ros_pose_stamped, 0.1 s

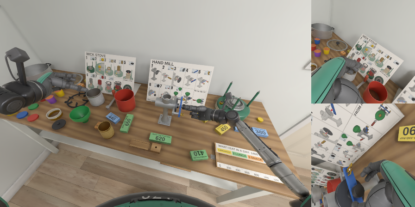R 528 -172 159, 25 97 0, 65 -17 -74, 56, tips 15 14 125, 23 87 126, 6 83 126, -10 41 66, -21 39 60. L 468 302 367, 58 -58 -57, -71 -70 -1, 96, tips 15 12 123, 21 -106 124, 4 -106 125, -13 -107 122, -28 -104 102. Base. Head 0 46. Camera 81 0 649, 70 0 -72, 0 -100 0
right_pose: {position: {x: 0.5276, y: -0.1720, z: 0.1592}, orientation: {x: -0.687, y: -0.169, z: -0.338, w: 0.621}}
right_gripper: {position: 0.0556}
right_thumb: {thumb_x: 0.0153, thumb_y: 0.0141, thumb_z: 0.1246}
right_index: {index_x: 0.0233, index_y: 0.0868, index_z: 0.1256}
right_middle: {middle_x: 0.0061, middle_y: 0.0826, middle_z: 0.1255}
right_ring: {ring_x: -0.0098, ring_y: 0.0407, ring_z: 0.0658}
right_little: {little_x: -0.0214, little_y: 0.0392, little_z: 0.0598}
left_pose: {position: {x: 0.4684, y: 0.3015, z: 0.3667}, orientation: {x: 0.818, y: -0.343, z: 0.428, w: 0.175}}
left_gripper: {position: 0.0960}
left_thumb: {thumb_x: 0.0151, thumb_y: 0.0120, thumb_z: 0.1231}
left_index: {index_x: 0.0211, index_y: -0.1057, index_z: 0.1242}
left_middle: {middle_x: 0.0040, middle_y: -0.1062, middle_z: 0.1253}
left_ring: {ring_x: -0.0126, ring_y: -0.1069, ring_z: 0.1215}
left_little: {little_x: -0.0281, little_y: -0.1044, little_z: 0.1022}
base: {forward: 0.0000, left: 0.0000, turn_left: 0.000}
head: {pan: -0.002, tilt: 0.798}

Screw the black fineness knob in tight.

right_pose: {position: {x: 0.5288, y: -0.1660, z: 0.1590}, orientation: {x: -0.674, y: -0.208, z: -0.380, w: 0.599}}
right_gripper: {position: 0.0410}
right_thumb: {thumb_x: 0.0153, thumb_y: 0.0181, thumb_z: 0.1247}
right_index: {index_x: 0.0234, index_y: 0.0759, index_z: 0.1256}
right_middle: {middle_x: 0.0061, middle_y: 0.0716, middle_z: 0.1255}
right_little: {little_x: -0.0213, little_y: 0.0385, little_z: 0.0595}
left_pose: {position: {x: 0.4686, y: 0.3015, z: 0.3666}, orientation: {x: 0.818, y: -0.343, z: 0.428, w: 0.175}}
